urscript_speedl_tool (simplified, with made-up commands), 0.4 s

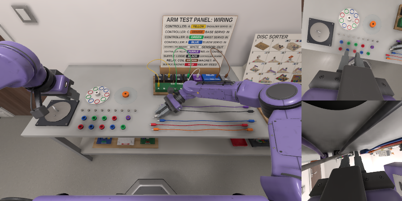R 45 576 362, -75 56 -35, 42 0 -91, 19. L -291 349 296, 0 93 37, 100 0 0, 21. Head 0 52. Camera 594, 0 78 62, 100 0 0

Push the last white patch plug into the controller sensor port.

right: speedl(in_tool([0.000, 0.000, 0.000, 0.00, 0.01, 0.01]), a=5)
right: rq_move(255)
left: speedl(in_tool([0.000, 0.000, 0.000, 0.00, 0.00, 0.00]), a=5)
left: rq_move(198)
set_head([0.00, 0.00])
